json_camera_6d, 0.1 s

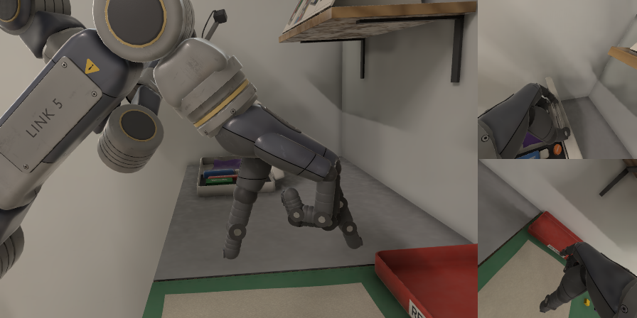R 52 79 375, 5 97 22, 100 -7 5, 72, tips 15 -12 123, 15 106 124, 6 44 74, -10 40 66, -21 39 60. L 19 -163 998, 73 65 20, 7 22 -97, 37, tips 16 -12 125, 15 -81 126, 7 -45 63, -10 -43 56, -22 -41 51. Base. Camera 274, -5 -97 -22
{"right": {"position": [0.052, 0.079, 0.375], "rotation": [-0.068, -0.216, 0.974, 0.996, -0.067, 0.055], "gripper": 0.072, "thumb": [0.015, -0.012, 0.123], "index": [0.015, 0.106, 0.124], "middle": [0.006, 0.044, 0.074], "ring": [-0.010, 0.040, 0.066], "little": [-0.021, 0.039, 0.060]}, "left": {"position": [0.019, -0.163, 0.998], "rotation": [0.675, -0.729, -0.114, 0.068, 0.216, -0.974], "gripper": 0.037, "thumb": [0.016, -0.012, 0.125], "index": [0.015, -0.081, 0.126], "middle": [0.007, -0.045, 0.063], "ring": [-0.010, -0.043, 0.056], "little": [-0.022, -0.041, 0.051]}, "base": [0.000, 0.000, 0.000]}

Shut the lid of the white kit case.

{"right": {"position": [0.052, 0.079, 0.375], "rotation": [-0.068, -0.217, 0.974, 0.996, -0.067, 0.055], "gripper": 0.072, "thumb": [0.015, -0.012, 0.123], "index": [0.015, 0.106, 0.124], "middle": [0.006, 0.044, 0.074], "ring": [-0.010, 0.040, 0.066], "little": [-0.021, 0.039, 0.060]}, "left": {"position": [-0.026, -0.141, 1.000], "rotation": [0.739, -0.667, -0.094, 0.067, 0.212, -0.975], "gripper": 0.021, "thumb": [0.015, -0.028, 0.123], "index": [0.017, -0.062, 0.123], "middle": [0.007, -0.046, 0.062], "ring": [-0.010, -0.043, 0.056], "little": [-0.021, -0.042, 0.050]}, "base": [0.000, 0.000, 0.000]}
